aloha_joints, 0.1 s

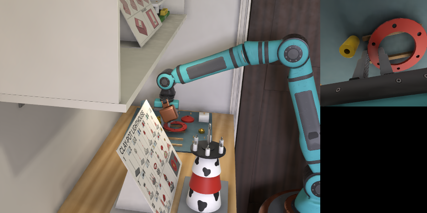R joints -16 14 100 0 65 -101, 748 196 792, 0 0 -100, -89 -45 0, 20. Camera -151 1630 1557, 51 -78 -37, -83 -56 3
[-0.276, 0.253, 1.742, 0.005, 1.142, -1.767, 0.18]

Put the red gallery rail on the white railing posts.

[-0.285, 0.230, 1.723, 0.004, 1.184, -1.758, 0.00]
